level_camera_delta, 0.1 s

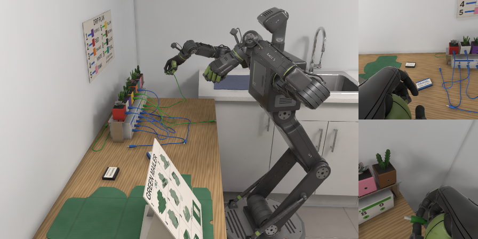R -72 595 1955, -35 90 -27, -53 5 85, 2, tips 18 34 106, 20 57 107, 7 45 62, -10 43 56, -22 42 51. L 138 427 1323, -17 90 39, 91 0 41, 9, tips 17 -30 107, 18 -64 108, 6 -43 74, -10 -40 66, -21 -39 60. Base. Camera 764, 0 41 91, 100 1 0

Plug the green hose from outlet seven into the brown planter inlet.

R467519509493524496498t501511495i501490495m500500500r500500500l500500500 L500500500500500500499t500500500i500500500m499500500r500500500l500500500 B500500500
